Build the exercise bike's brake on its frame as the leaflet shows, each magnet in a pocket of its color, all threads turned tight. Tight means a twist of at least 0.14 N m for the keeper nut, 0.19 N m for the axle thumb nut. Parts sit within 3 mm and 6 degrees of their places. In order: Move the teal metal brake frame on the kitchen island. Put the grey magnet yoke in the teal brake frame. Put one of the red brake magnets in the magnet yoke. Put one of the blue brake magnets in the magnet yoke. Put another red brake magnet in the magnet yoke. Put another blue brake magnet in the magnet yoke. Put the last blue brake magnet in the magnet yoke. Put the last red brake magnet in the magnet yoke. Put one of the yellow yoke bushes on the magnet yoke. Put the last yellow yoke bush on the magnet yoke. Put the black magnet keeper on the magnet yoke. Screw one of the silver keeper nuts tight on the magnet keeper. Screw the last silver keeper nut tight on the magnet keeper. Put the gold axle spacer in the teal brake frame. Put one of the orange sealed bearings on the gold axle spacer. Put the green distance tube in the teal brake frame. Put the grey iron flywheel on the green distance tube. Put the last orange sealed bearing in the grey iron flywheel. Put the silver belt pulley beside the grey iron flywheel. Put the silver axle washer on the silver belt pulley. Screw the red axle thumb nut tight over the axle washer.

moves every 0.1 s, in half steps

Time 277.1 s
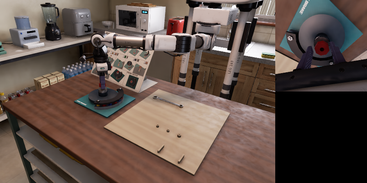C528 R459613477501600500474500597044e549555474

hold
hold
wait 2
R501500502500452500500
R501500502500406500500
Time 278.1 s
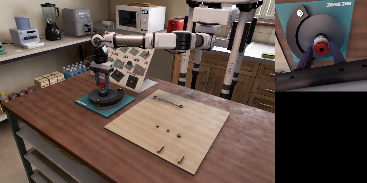C528 R459613477501600500406501534044e549552475

R500500500500384500500
R500500500500384500500
R500500500500384500500
R498500501500384500500
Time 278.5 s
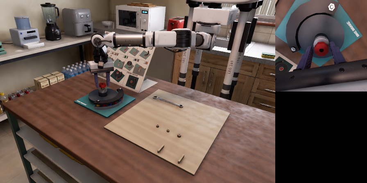C528 R459613477501600500412501452044e549550475

R500500500500382500500
R500500500500384500500
R500498500498384501500
R500500500498384501500
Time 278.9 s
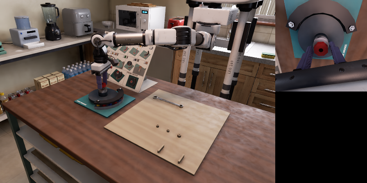C528 R459613477501600500478500403044e548548476

R500500500500384500500
R500500500500384500500e497482508
R498498501500384500500
R500500500500384500500
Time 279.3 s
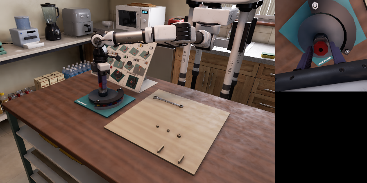C528 R459613477501600500558499418044e548544477

R500500500500382500500
R500500500498382501500
R500500500498384501500
R500500500500384500500
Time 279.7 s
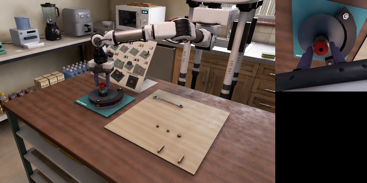C528 R459613477501600499599499490044e548541479

R500500500501384502500
R500500500500384500500e500492504
R500498500500384500500
R500500500500392500460
